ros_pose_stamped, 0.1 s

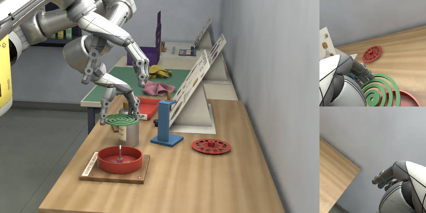R 524 -333 361, 0 0 -100, 100 1 0, 104, tips 9 -10 133, 25 112 135, 7 113 135, -11 113 131. L 497 -23 168, 5 -4 -100, -79 -61 -1, 93, tips 10 3 134, 25 -104 136, 6 -108 135, -11 -103 132. Base. Camera 655 -1253 577, -3 96 -29, 100 4 3
right_pose: {position: {x: 0.5241, y: -0.3326, z: 0.3610}, orientation: {x: -0.705, y: -0.710, z: -0.001, w: 0.001}}
right_gripper: {position: 0.1037}
right_thumb: {thumb_x: 0.0088, thumb_y: -0.0100, thumb_z: 0.1331}
right_index: {index_x: 0.0249, index_y: 0.1122, index_z: 0.1349}
right_middle: {middle_x: 0.0065, middle_y: 0.1127, middle_z: 0.1353}
right_ring: {ring_x: -0.0114, ring_y: 0.1131, ring_z: 0.1313}
left_pose: {position: {x: 0.4974, y: -0.0231, z: 0.1682}, orientation: {x: 0.897, y: -0.441, z: 0.032, w: 0.009}}
left_gripper: {position: 0.0926}
left_thumb: {thumb_x: 0.0098, thumb_y: 0.0032, thumb_z: 0.1340}
left_index: {index_x: 0.0246, index_y: -0.1037, index_z: 0.1357}
left_middle: {middle_x: 0.0064, middle_y: -0.1075, middle_z: 0.1351}
left_ring: {ring_x: -0.0113, ring_y: -0.1032, ring_z: 0.1317}
base: {forward: 0.0000, left: 0.0000, turn_left: 0.000}

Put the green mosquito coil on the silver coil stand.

right_pose: {position: {x: 0.5242, y: -0.3321, z: 0.3611}, orientation: {x: -0.704, y: -0.710, z: -0.001, w: 0.001}}
right_thumb: {thumb_x: 0.0088, thumb_y: -0.0099, thumb_z: 0.1331}
left_pose: {position: {x: 0.4981, y: -0.0294, z: 0.1222}, orientation: {x: 0.913, y: -0.405, z: 0.036, w: 0.009}}
left_gripper: {position: 0.0778}
left_thumb: {thumb_x: 0.0088, thumb_y: -0.0038, thumb_z: 0.1350}
left_index: {index_x: 0.0244, index_y: -0.1009, index_z: 0.1361}
left_middle: {middle_x: 0.0065, middle_y: -0.1040, middle_z: 0.1352}
left_ring: {ring_x: -0.0113, ring_y: -0.1025, ring_z: 0.1317}
